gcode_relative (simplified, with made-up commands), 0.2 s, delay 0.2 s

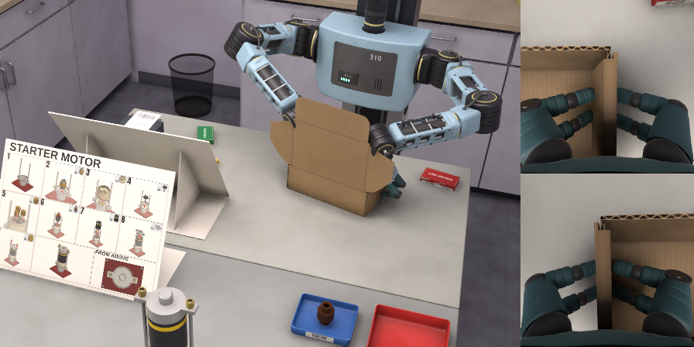R 416 -47 12, -36 5 -93, 14 99 0, 12, tips 19 -14 109, 19 14 109, -19 14 109, -19 -14 109. L 445 177 18, -37 3 -93, 14 99 -3, 16, tips 19 12 108, 19 -20 107, -19 -25 112, -19 16 105. Base. Camera 2009 495 1124, -76 -33 -56, -42 91 3

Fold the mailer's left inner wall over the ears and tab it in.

T1 G91 G1 X-0.5 Y0.5 Z0.3 A0.0 B0.0 C0.0 S12.5
T2 G91 G1 X-0.1 Y-0.9 Z-1.4 A0.0 B0.0 C0.0 S0.0
T2 M100 (index) 0.0 -0.6 1.5
T2 M100 (middle) 0.0 -3.3 2.1
T2 M100 (ring) 0.0 0.7 1.9
